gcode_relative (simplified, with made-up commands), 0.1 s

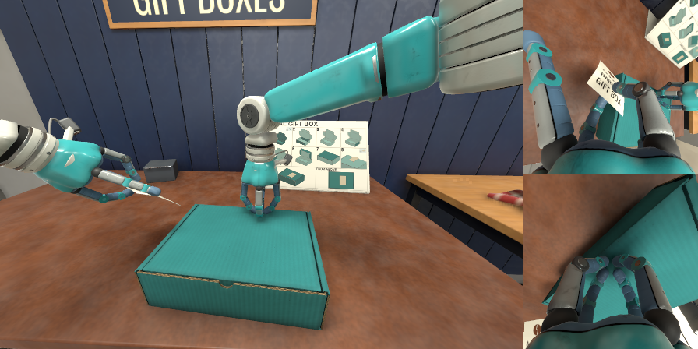R 526 3 98, 0 0 -100, -100 8 0, 14, tips 0 -13 123, 13 0 123, 0 14 123, -13 0 123. L 495 270 179, 66 -34 -67, 60 -30 74, 13, tips 0 12 123, 94 0 110, 0 -14 123, -94 0 111. Base. Head 0 22. Camera 169 0 332, 93 0 -37, 0 -100 0

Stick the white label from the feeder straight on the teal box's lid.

T1 G91 G1 X1.8 Y0.0 Z-0.2 A0.0 B0.0 C0.0 S12.7
T2 G91 G1 X0.0 Y0.0 Z0.0 A0.0 B0.0 C0.0 S13.3
